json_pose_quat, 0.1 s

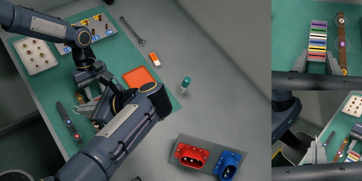R 491 -28 201, -52 56 -64, 78 61 -10, 1. L 586 66 24, -2 -59 -81, -100 2 0, 39. Camera 372 -340 880, 35 37 -86, 83 -54 10
{"right": {"position": [0.491, -0.028, 0.201], "rotation": [0.396, -0.416, -0.806, -0.144], "gripper": 0.001}, "left": {"position": [0.586, 0.066, 0.024], "rotation": [0.222, 0.666, -0.678, 0.215], "gripper": 0.039}}

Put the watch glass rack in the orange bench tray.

{"right": {"gripper": 0.000}, "left": {"position": [0.586, 0.066, 0.027], "rotation": [0.223, 0.666, -0.678, 0.215], "gripper": 0.000}}
